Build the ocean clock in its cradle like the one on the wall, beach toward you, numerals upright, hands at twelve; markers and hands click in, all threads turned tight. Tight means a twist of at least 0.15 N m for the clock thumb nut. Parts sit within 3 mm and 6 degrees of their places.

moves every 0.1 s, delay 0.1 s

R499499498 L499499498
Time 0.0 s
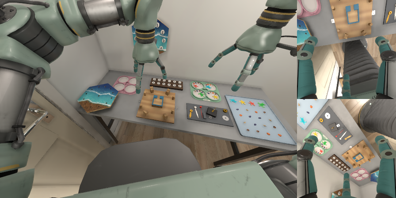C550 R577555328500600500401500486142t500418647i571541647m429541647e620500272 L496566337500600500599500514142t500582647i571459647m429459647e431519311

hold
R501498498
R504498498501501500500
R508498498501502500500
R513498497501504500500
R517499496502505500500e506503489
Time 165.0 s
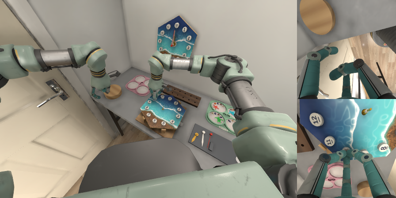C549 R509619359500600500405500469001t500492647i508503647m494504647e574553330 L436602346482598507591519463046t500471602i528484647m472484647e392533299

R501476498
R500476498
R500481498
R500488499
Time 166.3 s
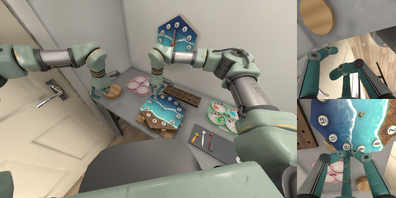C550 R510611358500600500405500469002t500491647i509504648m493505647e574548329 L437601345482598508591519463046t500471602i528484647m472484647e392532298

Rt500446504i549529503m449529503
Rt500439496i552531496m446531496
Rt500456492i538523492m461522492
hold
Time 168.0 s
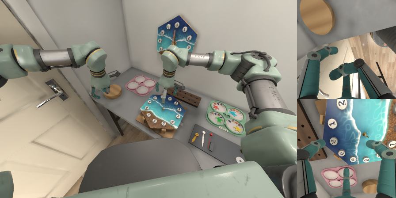C550 R526610352500600500403500478104t500437647i551530647m450528647e591548323 L437601345482598508591519463046t500471602i528484647m472484647e392532298

R579496468500512500500t500508500i490495500m510494498
R579496468500513500500t500509500i490494497m510494494
R578496469500513500500t500509500i490494493m510494490
R578496469499513500500t500509500i490494489m510495488
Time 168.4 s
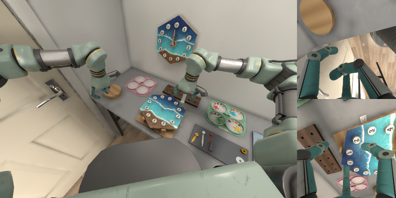C550 R551609342500600501400500491079t500446647i540523646m463521644e613548308 L436601346482598508591519463046t500472602i528484647m472484647e391532299

R578496469499512499500t500511495i491495488m504498494
R576496469499512499500t500512491i497498494m503499495
R570496471500511499500t500511488i498498496m501499498
R560496475500510499500t500509492i498499498m502499498
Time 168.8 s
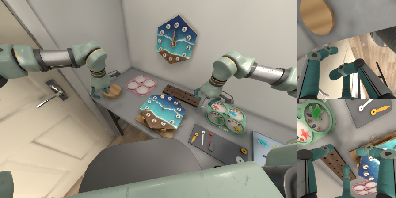C550 R576608333500600500400500505055t500460642i528517634m472516634e630549287 L436601346482598508591519463046t500471602i528484647m472484647e391532299

R546496480500508500500t500505501i494497497m505497498
R532497486t500500501i499500500m499500500
R518498492500503500500t500501497m499500500
R508498496t500501497i498499499m502499499
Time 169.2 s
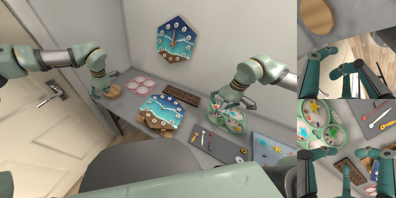C549 R593608326499600500401499514044t500467638i525515632m475514632e637550271 L436601346482598508591519463046t500471602i528484647m472484647e391533299

Rt500500498i502501500m499501500
Rt500500498
Ri502501501m498501501
hold
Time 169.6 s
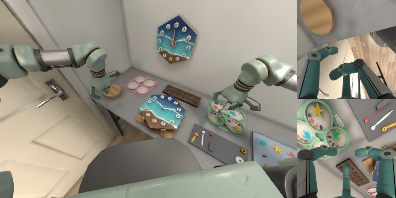C550 R595608326499600500401499515046t500468634i526515632m474515632e638550269 L436601346482598507591519463046t500472602i528484647m472484647e391533299

hold
hold
R499498498
hold
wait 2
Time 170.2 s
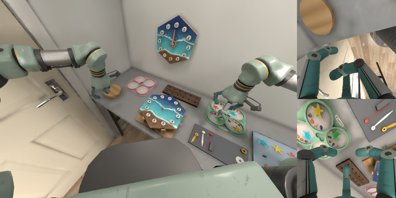C550 R595608325500600500401500515047t500468632i527516633m473516632e638550269 L436601346482598508591519463046t500472602i528484647m472484647e391532299

hold
B500501496
B498505485
B497511469
B495517453
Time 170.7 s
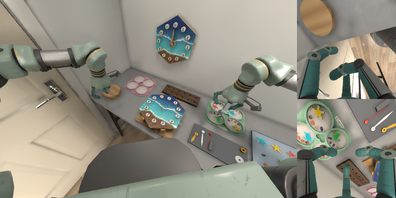C550 R595608325499600500401499515047t500468632i527516633m473516632e637550268 L436601346482598507591519463046t500471602i528484647m472484647e391532298

B494521441
B493524433
B493525429
B493525428
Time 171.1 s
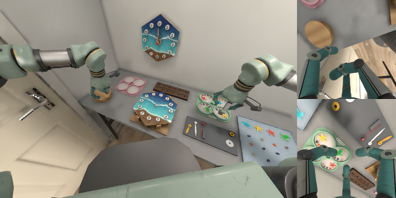C549 R595607325500600500401500515047t500468632i527516633m473516632e637550269 L436601346482598508591519463046t500472602i528484647m472484647e391533299

B494523432
B495520441
B496516453
B497511468
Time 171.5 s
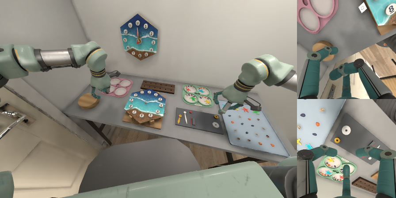C549 R595607326499600500401499515047t500468632i527516633m473516632e638550269 L436601346482598508591519463046t500471602i528484647m472484647e392533300

B498506484
hold
hold
hold
